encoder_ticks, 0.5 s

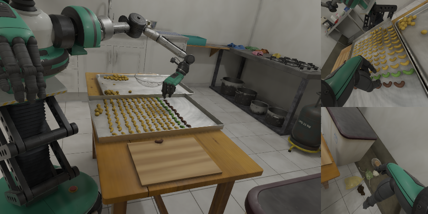R joints 96 52 -50 122 69 -105 58, 488 -168 337, 0 0 -100, 100 0 0, 96, tips 15 -12 123, 21 106 124, 4 106 125, -13 107 122, -28 104 102. L joints 42 101 -60 72 137 -91 -136, 282 594 67, -2 1 -100, 16 99 1, 11, tips 15 -28 125, 15 -66 126, 6 -43 74, -10 -40 66, -22 -39 59. Torso joints 163. Base. Camera 903 -307 490, -54 74 -41, 76 63 13
3139,2642,1480,3437,2834,853,2705,96,15,-12,123,21,106,124,4,106,125,-13,107,122,-28,104,102,2523,3196,1363,2862,3607,1018,500,11,15,-28,125,15,-66,126,6,-43,74,-10,-40,66,-22,-39,59,163,0,0,2048

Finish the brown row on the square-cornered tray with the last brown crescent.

3139,2642,1481,3438,2834,854,2705,96,15,-12,123,21,106,124,4,106,125,-13,107,122,-28,104,102,2538,3244,1367,3087,3686,1281,827,11,16,-28,125,15,-66,126,6,-43,74,-10,-40,66,-21,-39,58,163,0,0,2048
